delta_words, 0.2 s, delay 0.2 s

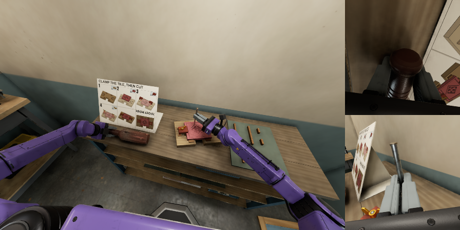R 141 501 459, -71 -2 70, 70 0 71, 7. L -385 619 428, 28 83 49, 18 -54 82, 37. Base. Camera 649, 0 73 68, 100 0 0

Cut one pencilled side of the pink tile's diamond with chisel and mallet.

R right 0 tipaway 0 close 7 L left 2 up 7 near 10 tipaway 19 tipright 4 close 10 B500500500
